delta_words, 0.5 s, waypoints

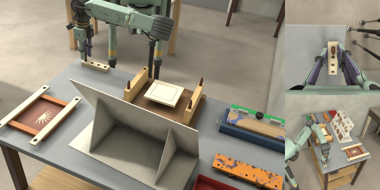R -228 729 1209, 1 100 0, 40 0 92, 27. Base. Camera 792, 4 62 78, 100 -6 0

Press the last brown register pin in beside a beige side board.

R down 12 tipaway 0 B500500500
